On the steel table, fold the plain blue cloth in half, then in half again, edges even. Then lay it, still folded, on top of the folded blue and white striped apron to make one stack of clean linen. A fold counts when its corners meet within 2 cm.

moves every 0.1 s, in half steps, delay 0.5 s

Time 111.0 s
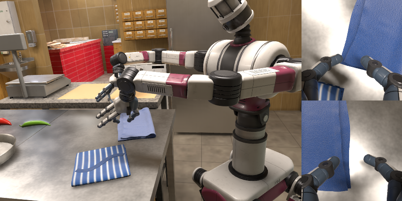C519 R446600536494581442401488494040t500470645i523602629m500528646r477603629e507560628 L459602480478585548595507531028t500524645i523397629m500478646r477398629e548558427

R492530443 L494528499499492493500i500496496
R495538475499504502500 L496530500i500496496r500497497
R498544495 L499530502t500501500i500496496r500498498
R500546500 L500530500501500498500m500499500
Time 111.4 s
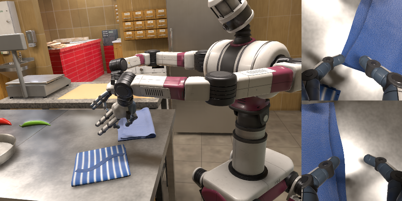C519 R444604516486581444401485502040t500470645i523602629m500528646r477603629e496561617 L458608480480586546592500540023t500522645i523400631m500480646r477397629e546560432

R500538500 L501526498i500496496
R499530502 L500520500t500495500i500496497m500505500r500496496
R500516500 L502510501
L504504502t500495500m500505500
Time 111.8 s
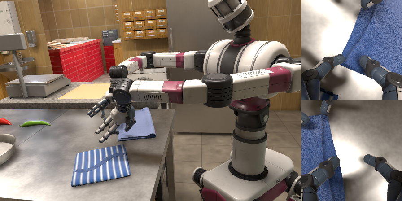C519 R442611506482581444402483507040t500470645i523602629m500528646r477603629e490561609 L457614480481587545589496545024t500522645i523401632m500480647r477401632e545563436

R500504500 L504500502496500507500t500495500m500506500
L505500503492498514500t500495500m500506500
R500504500 L507498504491500518500t500495500m500506500e519484451
L509498505490500519500t500494500m500506500
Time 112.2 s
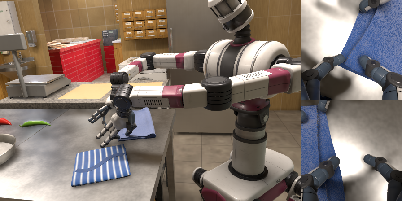C519 R442618506482581444402483507040t500470645i523602629m500528646r477603629e490563608 L457618480482587546589495545021t500521645i523400631m500482647r477402633e545566437

L507498504492500514500t500495500m500506500
L507500504498500508500t500495500m500506500
Rt500498500 L504502502t500495500m500507499
L504502502501500498500t500494500m500508499
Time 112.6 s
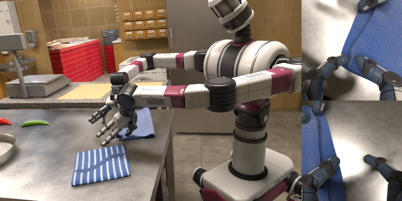C519 R442618506482581444402483507039t500471645i523602629m500528646r477603629e490563608 L458618481475587542589504545008t500515645i523397629m500489647r477402633e547564430

Rt500498501 Lt500493499m500504498
Lt500494497i500501501m500511495r500496497
L497494501503502499500t500490495i500504504m500519491r500499499
Rt500498501 L496488500t500487493i500506505m500524488r500503502
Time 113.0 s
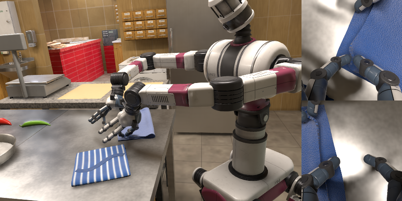C519 R442618506482581444402483507039t500471645i523602629m500528646r477603629e490563608 L459618481468586539589512545001t500511646i523397629m500492648r477402633e549562425

L495482502504500502500t500487494i500507506r500507505
L495478502504500502500i500508506r500506505
L493482501504500502500i500506504r500507505
L489490503504500502500r500507504
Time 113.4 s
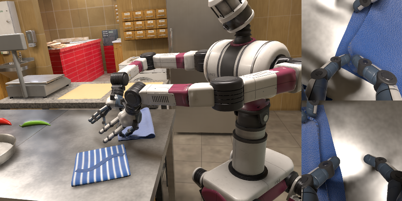C519 R442618506482581444402483507039t500471645i523602629m500528646r477603629e490563608 L460618482469587539589511545000t500509646i523398629m500491649r477401632e549562425

L485498503i500505503r500506504
L485502503502500501500i500506504r500507504
Rt500497500 L487508502502500501500i500506504r500507504
L492514502r500505502
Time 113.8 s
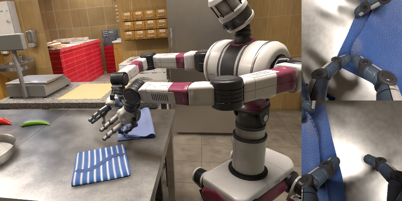C519 R442618506482581444402483507040t500471645i523602629m500528646r477603629e490563608 L459614482469585542589511545000t500509646i523407637m500492648r477406636e549562425

L495518502i500501500r500503502
Rt500497501 L497518501r500503501
L498512499r500504501
Li500503501r500502501
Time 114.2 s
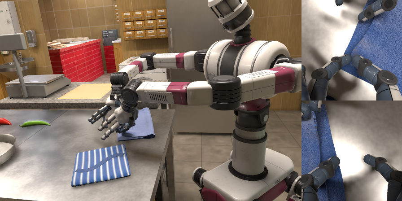C519 R442618506482581444402483507040t500471645i523602629m500528646r477603629e490563608 L456614482468584543589511545000t500509646i523413641m500492648r477415642e548562427

Li500504502r500501501
Li500505502
Li500504502
hold
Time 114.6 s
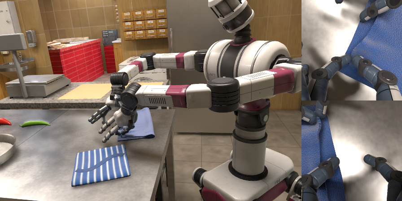C519 R442618506482581444402483507040t500470645i523602629m500528646r477603629e490563608 L455617483468584544589511545000t500509646i523416642m500492648r477421645e548565429

Lr500500499
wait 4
Lr500501501
hold
hold
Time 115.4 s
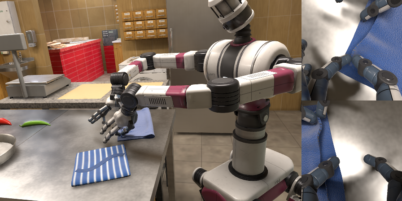C519 R442618506482581444402483507040t500470645i523602629m500528646r477603629e490563608 L455617483468584543589511545000t500509646i523422645m500492648r477422645e548565429

hold
hold
hold
hold
hold
hold
hold
hold
hold
Rt500498501
hold
hold
hold
hold
hold
Rt500497501
hold
hold
hold
hold
hold
Rt500497500
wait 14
L496500498499500502500
L493498496497500505500
L491498495497500505500
L489498494497500505500
Rt500498501 L490498497497500505500
L492498498497500505500
L495498497
L496500498499500502500
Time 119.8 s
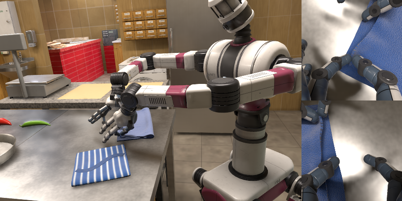C519 R442618506482581444402483507040t500470645i523602629m500528646r477603629e490563608 L454617482466584542588513545000t500509646i523422645m500492648r477423645e548564428

Rt500497501
hold
hold
hold
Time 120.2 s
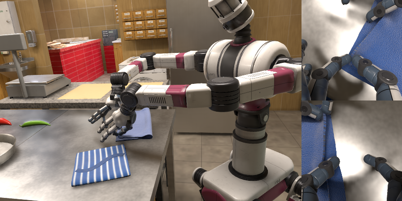C519 R442618506482581444402483507040t500470645i523602629m500528646r477603629e490563608 L453616482463584541588517544000t500509646i523422645m500492648r477423645e548564429

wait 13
Rt500497500
hold
hold
hold
hold
hold
hold
hold
hold
hold
Rt500498501
hold
hold
hold
hold
hold
hold
Rt500497501
hold
hold
hold
hold
hold
hold
hold
L496500500498500504500
L491498500496500507500
L491498500497500510500
L491498500498500508500
L494500499497500505500
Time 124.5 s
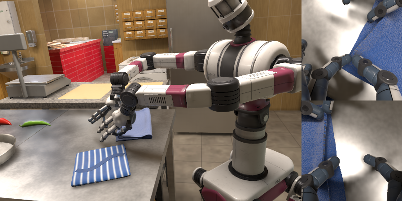C519 R442618506482581444402483507040t500470645i523602629m500528646r477603629e490563608 L452616481463583541588518544000t500509646i523422645m500492648r477423645e548564429

hold
hold
hold
hold
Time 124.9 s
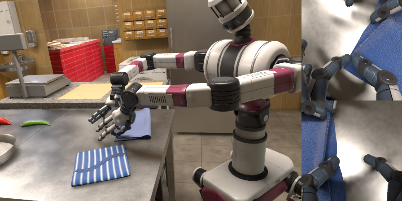C519 R442618506482581444402483507040t500470645i523602629m500528646r477603629e490563608 L451616481459582539587523544000t500509646i523422645m500492648r477423645e548564428

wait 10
Rt500498500
hold
hold
hold
hold
hold
hold
hold
hold
Rt500498501
hold
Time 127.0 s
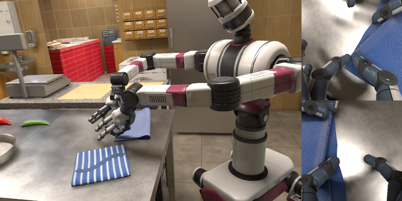C519 R442618506482581444402483507040t500470645i523602629m500528646r477603629e490563608 L450616481457582538587525544000t500509646i523422645m500492648r477423645e548563428

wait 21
L498500499t500489495i500499499m500520490r500498499
L496500498501500498500t500500497i500490494m500505495r500489494
L495500497t500515499i500486492m500487498r500483490
L493500496502500496500t500520499i500481488m500480498r500482489
L493500496t500520500i500483488m500479500r500484489
R500502500 L490498497501500498500t500512500m500488500
R500492500 L492488498501500498500t500505500r500494495
R500480500 L493474496r500498498
R500456500t500498500 L497452494
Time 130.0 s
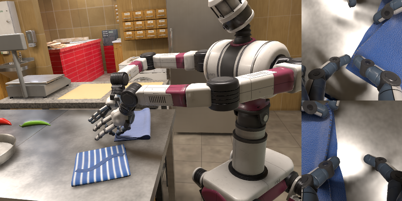C519 R442618506482581444402483507040t500471645i523602629m500528646r477603629e490563608 L449616481459582539587523544017t500519645i523409638m500484646r477408637e547564429

R500438500t500500499 L499436493
R501434498500502500500t500501499 L506430489501498498500
R505442496498506499500 L513438484501496498500
R512462491499518497500t500501500 L532452470503492499500
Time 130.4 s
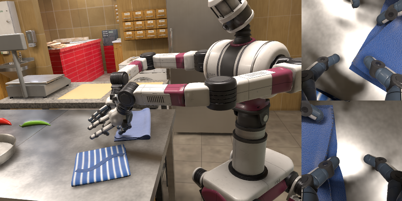C519 R442617506482581444402483507041t500470645i523602629m500528646r477603629e490563608 L448614480460583540587521544040t500530645i523398630m500472646r477398630e547564431

R518484487499528497500 L556466455504486497500
R524498481497534496500e497504494 L572476441506482497500
R525502479496538495500 L578480440506480497500
R524504481497540496500 L581484439506480497500
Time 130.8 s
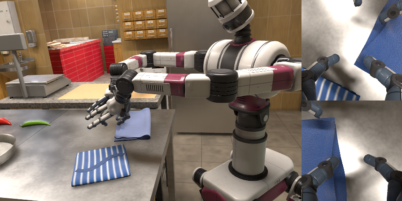C519 R442605506481581444402483508041t500469645i523602629m500528646r477603629e490560609 L448601478460583539587521545040t500530645i523398629m500472646r477398629e547557431

R525504479497540496500 L581484439505480496500
R525504479497538496500 L579484438506480494500
R527504480497538496500 L579482438506480494500
R526504482497540496500 L581482439506480497500
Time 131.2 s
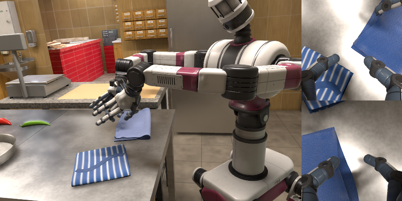C519 R447602502471580448406486532040t500470645i523602629m500528646r477603629e490559608 L462594467456582537581519556040t500530645i523398629m500472646r477398629e559550410

R525504479497540496500 L581482439506480497500
R525504479497538496500 L581484439506480494500
R525504479497538496500 L579482438506480494500
R525504479497540496500 L579482438505480496500
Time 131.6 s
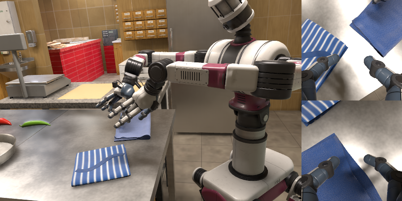C519 R451602499460580455416489554040t500470645i523602629m500528646r477603629e488559604 L476590456453582533573515567040t500530645i523398629m500472646r477398629e570546398

R523502478497540496500e479504439 L579482438506480497500
R523504478497538496500 L579484438506480497500
R524504481497538496500 L579484438506480494500
R525502479497540496500 L579482438506480494500
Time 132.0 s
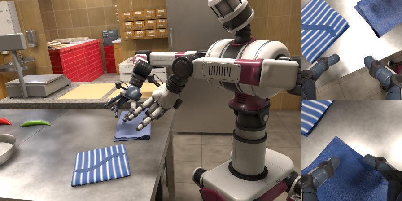C519 R456603495451580466434492575040t500470645i523602629m500528646r477603629e484558596 L493586443449581529562511578040t500530645i523398629m500472646r477398629e588543386

R525502479497540496500 L581480439505480496500
R523504478497538496500 L579482438505478496500
R522504480497536496500 L575484441505480496500
R517504484497530496500 L562486452505484496500
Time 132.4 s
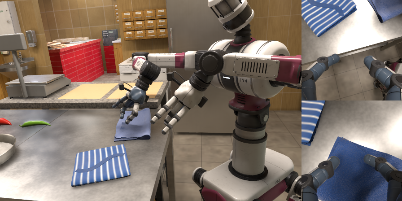C519 R461604491446581478458496591040t500470645i523602629m500528646r477603629e479558584 L509582430447581525550507586040t500530645i523398629m500472646r477398629e607542379

R513502489499524497500e500482462 L547490464504488497500
R506502494e501480478 L524494481
R504500497500504500500 L508498493501498498500
hold
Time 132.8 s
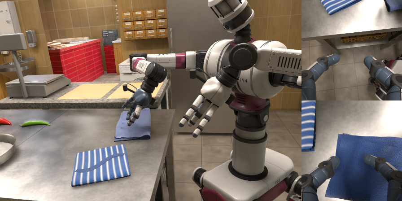C519 R466604487444582492484499599040t500470645i523602629m500528646r477603629e477557570 L525578418445581519537503593040t500530645i523398629m500472646r477398629e627543376

hold
hold
R500512500499500497500
R497528501500500496500 L500502500
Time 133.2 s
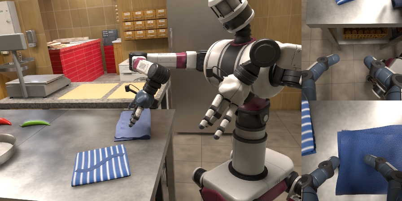C519 R468605485444583499498500600040t500470645i523602629m500528646r477603629e477555562 L533576411445581517530500595040t500530645i523398629m500472646r477398629e639546376

R497544501500502491500
R499552502500502491500
R501550503499500493500
R500540500
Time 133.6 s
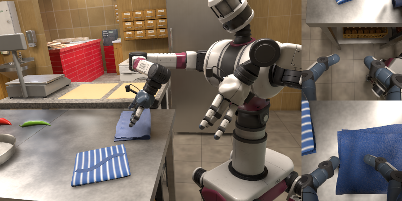C519 R468605485445583499498500600040t500470645i523602629m500528646r477603629e477555562 L533576411445582517530500595040t500530645i523398629m500472646r477398629e639546376

R500528500
R500518500
R500510500
R502506501501500498500t500504500m500496500
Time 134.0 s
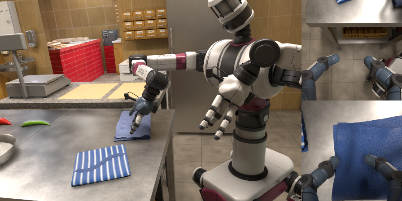C519 R468614485449586500499500600040t500470645i523602629m500528646r477603629e476558562 L533577411445582517530500595040t500530645i523398629m500472646r477398629e639546376

R501506503
R500506504t500504500
R499506506t500504500m500496500
R498506508t500504500
